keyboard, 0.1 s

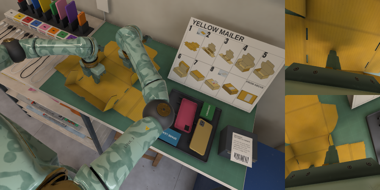R 11 640 542, 13 98 16, 81 -1 -58, 0. L -169 732 539, 7 100 -4, 80 -8 -59, 0. Base. Camera 747, 6 84 54, 100 -7 0

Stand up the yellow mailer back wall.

R> d9 f3 w11 i2 l1
